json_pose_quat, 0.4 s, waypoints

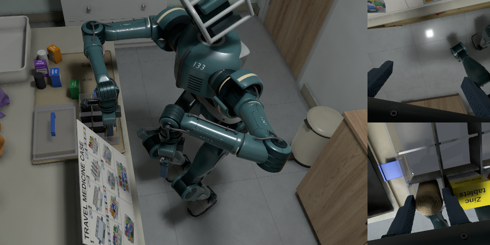R 435 -45 875, 0 0 -100, -42 -91 1, 43. L 381 269 1022, 0 0 -100, -72 -69 0, 110. Base. Camera 783 780 2008, -42 -48 -77, -82 57 9
{"right": {"position": [0.435, -0.045, 0.875], "rotation": [0.003, 0.977, -0.213, -0.002], "gripper": 0.043}, "left": {"position": [0.381, 0.269, 1.022], "rotation": [0.001, -0.920, 0.392, 0.001], "gripper": 0.110}, "base": [0.000, 0.000, 0.000]}

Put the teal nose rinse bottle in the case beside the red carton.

{"right": {"position": [0.434, -0.046, 0.892], "rotation": [0.002, 0.976, -0.216, -0.001]}, "left": {"position": [0.381, 0.268, 1.022], "rotation": [0.000, -0.921, 0.390, 0.002]}}
